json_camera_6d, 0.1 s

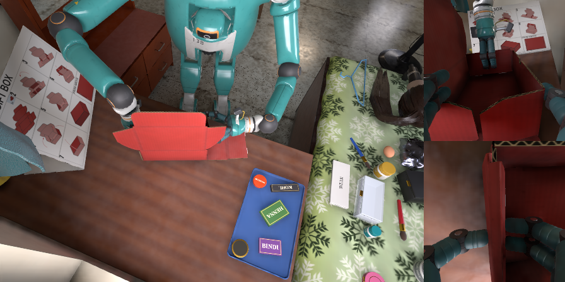R -243 -10 883, 7 50 86, 100 -8 -4, 15, tips 0 -14 126, 12 18 131, -12 18 130. L -27 -54 870, -100 4 -7, -8 -75 66, 110, tips 0 64 146, 12 -62 147, -12 -63 147. Base. Camera 796, 6 -51 -86
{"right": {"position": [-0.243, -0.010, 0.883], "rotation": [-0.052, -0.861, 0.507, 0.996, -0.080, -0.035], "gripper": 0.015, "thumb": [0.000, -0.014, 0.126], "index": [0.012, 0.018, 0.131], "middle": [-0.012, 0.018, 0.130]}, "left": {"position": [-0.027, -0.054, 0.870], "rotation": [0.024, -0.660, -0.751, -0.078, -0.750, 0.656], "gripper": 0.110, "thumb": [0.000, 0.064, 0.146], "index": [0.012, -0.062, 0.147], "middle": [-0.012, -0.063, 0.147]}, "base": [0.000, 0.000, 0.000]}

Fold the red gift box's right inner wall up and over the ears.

{"right": {"position": [-0.244, -0.008, 0.885], "rotation": [-0.053, -0.862, 0.504, 0.996, -0.083, -0.036], "gripper": 0.000, "thumb": [0.000, -0.005, 0.122], "index": [0.012, 0.005, 0.124], "middle": [-0.012, 0.005, 0.123]}, "left": {"position": [-0.028, -0.050, 0.877], "rotation": [0.021, -0.628, -0.778, -0.075, -0.777, 0.625], "gripper": 0.107, "thumb": [0.000, 0.064, 0.146], "index": [0.012, -0.062, 0.147], "middle": [-0.012, -0.058, 0.148]}, "base": [0.000, 0.000, 0.000]}
